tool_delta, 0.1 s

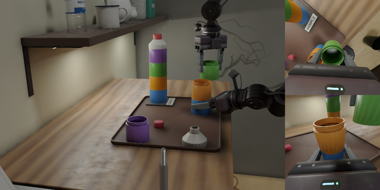R 199 358 1095, -77 28 57, 60 0 80, 68. L 246 242 1171, 0 100 0, 94 0 34, 68. Base. Camera 393, -1 28 96, 100 3 0

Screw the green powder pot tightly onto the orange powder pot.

R500500500500500500491 L487486467500500473494 B500500500
